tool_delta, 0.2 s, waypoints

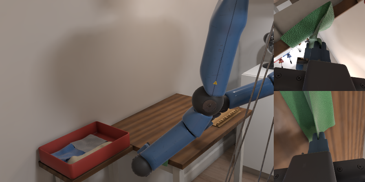R 195 661 1315, -56 73 40, -52 -68 51, 2. L 44 665 1158, 26 28 93, -63 -68 38, 2. Base. Camera 702, -2 33 94, 100 5 0

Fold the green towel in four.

R499519483509499501498 L484520495504497492498 B500500500
